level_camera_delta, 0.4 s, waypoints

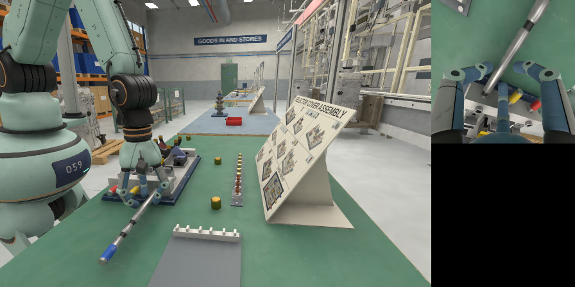R -177 270 433, -1 100 -2, -99 -1 14, 37, tips 0 -27 147, 23 13 146, -23 13 146. Base. Camera 1120, 0 29 96, 100 2 0

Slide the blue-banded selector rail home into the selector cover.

R493476436501476500499t500501500i500500500m501500500 B500500500
